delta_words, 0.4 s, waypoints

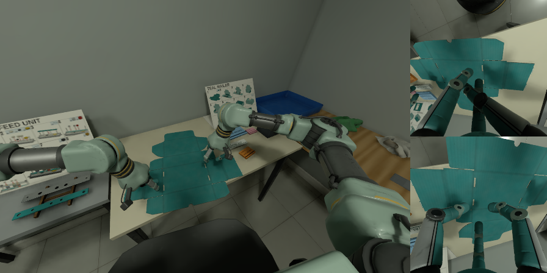R 31 476 417, -25 97 5, -95 -26 19, 41, tips 0 -28 147, 24 14 147, -24 14 147. L -202 475 266, 20 97 17, -75 26 -61, 29, tips 0 -29 134, 14 -13 155, -16 -9 156. Base. Camera 1412, 0 65 76, 100 0 0

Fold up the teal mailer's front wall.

R right 0 close 1t500499501i500500500m500500500 L close 21t500527513i502504453m501500453 B500500500
